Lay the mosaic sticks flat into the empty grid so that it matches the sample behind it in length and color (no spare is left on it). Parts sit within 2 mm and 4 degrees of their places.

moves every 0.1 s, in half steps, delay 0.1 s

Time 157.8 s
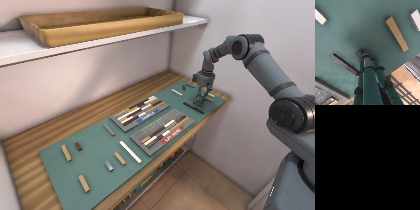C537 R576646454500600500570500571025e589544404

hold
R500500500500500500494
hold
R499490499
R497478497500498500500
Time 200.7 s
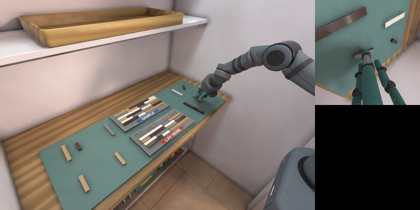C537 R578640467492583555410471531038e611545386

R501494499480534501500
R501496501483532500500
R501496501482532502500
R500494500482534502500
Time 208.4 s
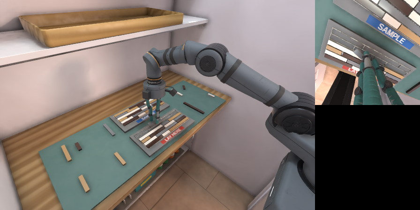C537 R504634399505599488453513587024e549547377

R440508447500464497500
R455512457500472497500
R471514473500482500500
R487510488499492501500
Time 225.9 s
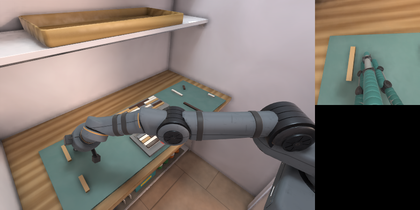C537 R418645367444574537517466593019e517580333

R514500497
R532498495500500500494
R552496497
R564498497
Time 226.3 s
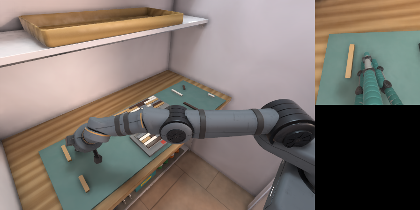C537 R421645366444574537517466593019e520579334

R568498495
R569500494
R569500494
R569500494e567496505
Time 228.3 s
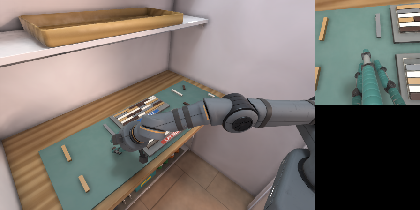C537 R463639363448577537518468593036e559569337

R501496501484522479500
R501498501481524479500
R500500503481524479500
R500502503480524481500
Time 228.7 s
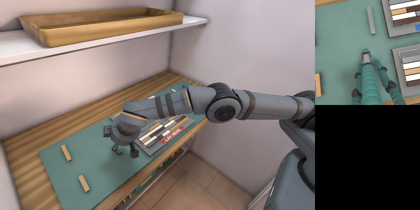C537 R464638364467588533530476592039e545563340

R500500503480524484500
R500500503480522484500
R501502501478522485500
R500502503477524487500
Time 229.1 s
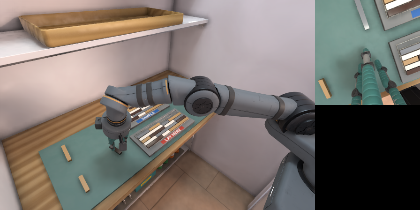C537 R464638364486596523544486589039e532560343

R500502503476524488500
R500502503477522489500
R500504503483518492500
R500504503487512496500
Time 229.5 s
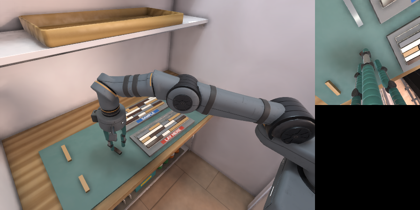C537 R464639364498600506558497582039e522562346

R500502503
hold
hold
R501520499500496500500
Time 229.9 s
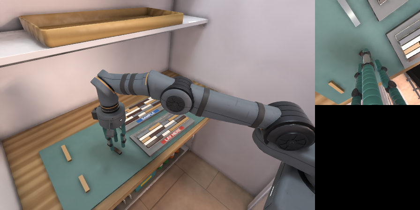C537 R464639364500600500562500579039e520563347

R504536496500490500500
R503532497
R500518500500498500480
R499508499
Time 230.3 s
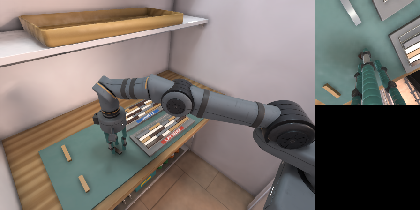C537 R464645364500600500558500581039e521566347

hold
R499500499
hold
hold
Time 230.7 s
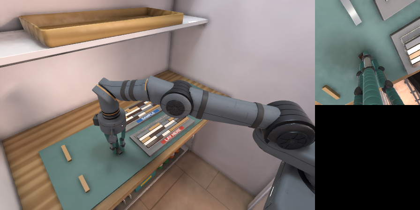C537 R464646364500600500558500581025e520567347

hold
hold
R500500497
hold
hold
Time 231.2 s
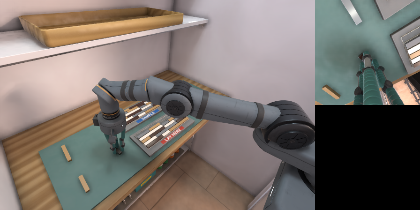C537 R464646363500600500558500581024e520567347

hold
R500490503
R503478503500498500500
R512460508500492500500
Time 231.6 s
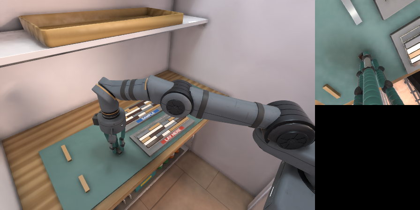C537 R464644364500600500558500581024e520566347

R522450518499484499500e520464516
R532458530497474500500e531466529
R541476538494468500500e535472539
R546488541493464499500e537476540
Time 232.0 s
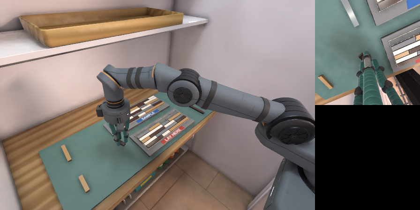C537 R469635368499600499545501589024e525559351

R546494541493464499500e535480539
R546496541496464499500e534484534
R546498541496464499500
R546498541496464499500
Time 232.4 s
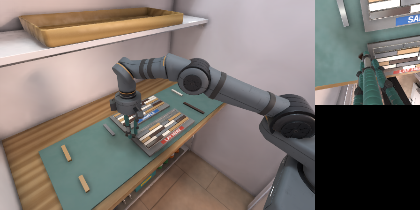C537 R480634378500600495518504598024e533554359

R546500541496466499500
R546500541496466496500
R546500541496464496500
R545500543497464497500
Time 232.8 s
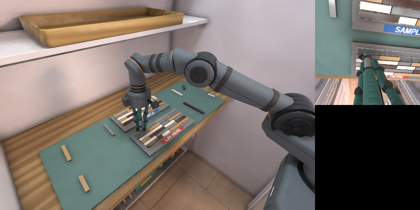C537 R490634387504600493491508599024e539551366

R548500543497464497500
R547500544497464497500
R545502543496464496500
R545504540496464496500
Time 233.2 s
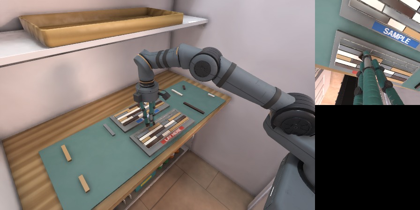C537 R500634396508599492464510593024e543550372

R545506540498464496500
R548508543498464496500
R546510541498466496500
R535514533500474497500e516512518
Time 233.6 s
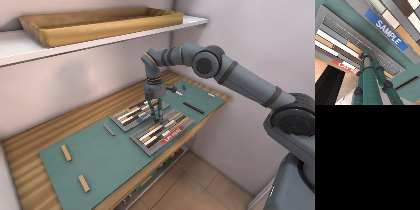C537 R510635405513599492440514579024e547549377

R523518522500482497500
R510512510
R501504501500498500500
hold
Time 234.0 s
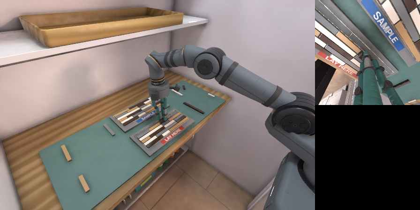C537 R515638410515599494432515572024e549552380

hold
R503508500
R506514500
R504516498
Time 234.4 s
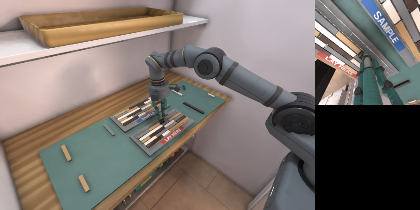C537 R515639409515599494432515572024e549552380

R503512497499500501500
R497508494
R493502493499500501500
R493502496495500506500
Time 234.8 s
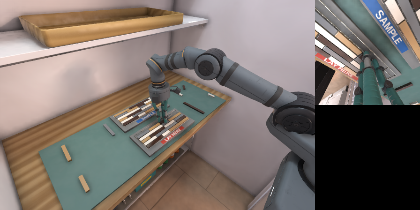C537 R515642409514599493432515572024e550553380

R496504499492500509500
R493502502495500509500
R492502503
R493502502506498508500
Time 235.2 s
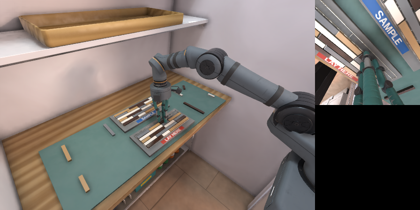C537 R515642409510599489431515571024e551553382

R497500497510500512500
R498500496509500511500
hold
hold
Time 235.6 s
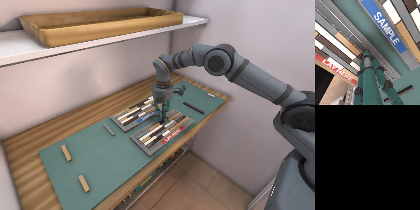C537 R515642409504600496431506572024e556549380

hold
R497502497500500500511
hold
hold
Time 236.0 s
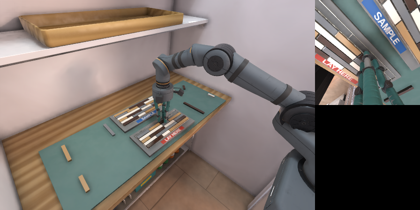C537 R515642409505600495431507572026e556549381

hold
R500502500
hold
R500496500
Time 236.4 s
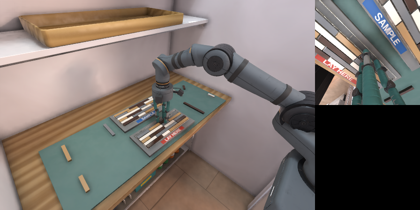C537 R515642409505600495431507572035e556549380

R500488500
R501484501
hold
hold
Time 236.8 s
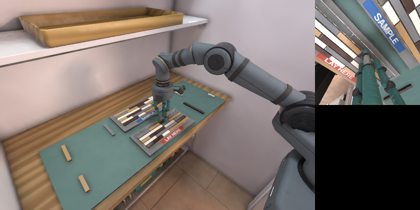C537 R515639409504600495431506572035e557547380

hold
hold
R506488517500506503503
R517476538499516507500
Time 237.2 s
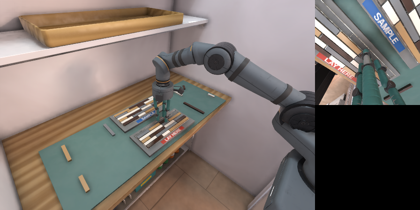C537 R515639409504600495431507572035e557547380

R530480559500526511500
R536488573500532514500
R538494580500534514500
R538498582502534516500
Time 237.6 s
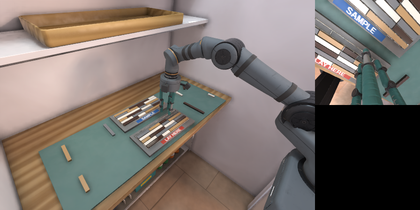C537 R522635423495600495447501585038e565545386

R538500582505534515500
R539498581505536515500
R538498580505536515500e552514530
R539500581506534514500
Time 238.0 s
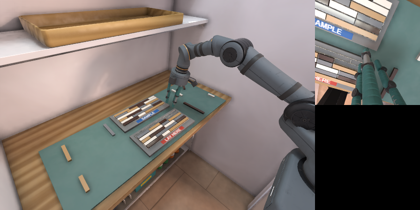C537 R530635441483598501472494596038e576547395

R539502581507534513500
R538502582509534514500
R538502582510534512500
R541502582510536512500
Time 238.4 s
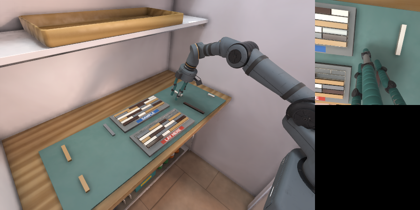C537 R539636459474596511499488599038e585550401

R541504582512536511500
R538510580512534511500
R527512561510526507500
R518516542507516504500
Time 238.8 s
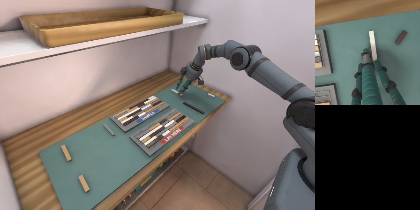C537 R548637477472592525526482595038e592555405

R506510520506508503500
hold
R500498500
hold
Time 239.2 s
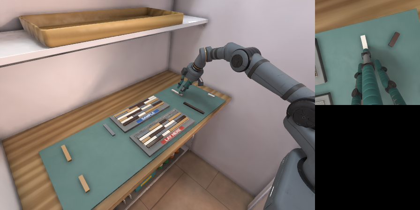C537 R549639480472591530531480593038e593557406

R499504501
R489516509499500499500
R481528515499502499500
R483530509
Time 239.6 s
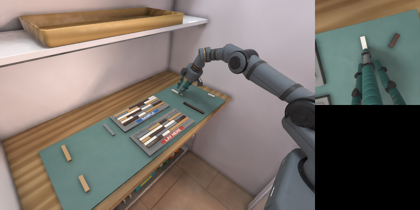C537 R548641482472591529531480593038e592560407

R494522503
R504510501
R503506500501500501490
R499506499
